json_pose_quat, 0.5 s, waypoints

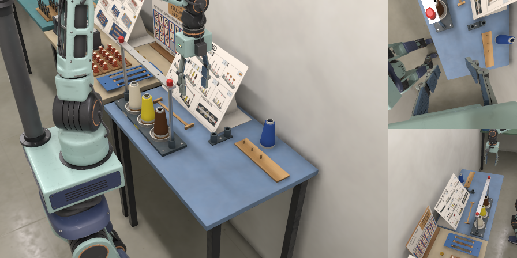R 417 66 356, 0 0 -100, 100 4 0, 70. Base. Camera -187 -1024 1151, 38 69 -62, 87 -49 0
{"arm": {"position": [0.417, 0.066, 0.356], "rotation": [0.000, 0.692, 0.722, -0.001], "gripper": 0.070}, "base": [0.000, 0.000, 0.000]}

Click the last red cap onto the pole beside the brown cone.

{"done": true}
